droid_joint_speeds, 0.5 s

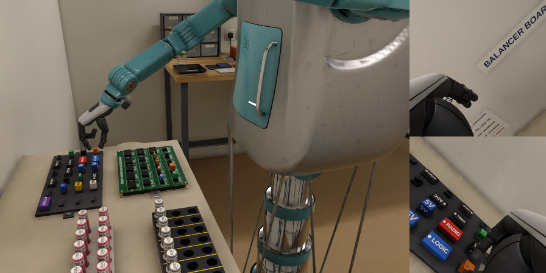R joints 38 58 -64 91 32 -40 50, 483 -353 42, 0 1 -100, 100 0 0, 9, tips 15 30 124, 16 64 125, 7 44 74. L joints 99 -4 -56 73 48 -109 59, 517 -36 506, 0 0 -100, -100 0 0, 96, tips 15 12 123, 21 -106 124, 4 -106 125. Torso joints 445. Base. Camera 397 654 476, -23 -89 -39, -97 25 0

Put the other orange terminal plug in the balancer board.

[-0.02, -0.03, 0.00, -0.05, -0.02, 0.04, 0.00, 0.92, 0.000, 0.000, 0.000, 0.000, -0.003, 0.000, 0.000, 0.000, 0.000, 0.00, 0.00, 0.00, 0.00, 0.00, 0.00, 0.00, 0.00, 0.000, 0.000, 0.000, 0.000, 0.000, 0.000, 0.000, 0.000, 0.000, 0.000, 0.000, 0.000, 0.000]
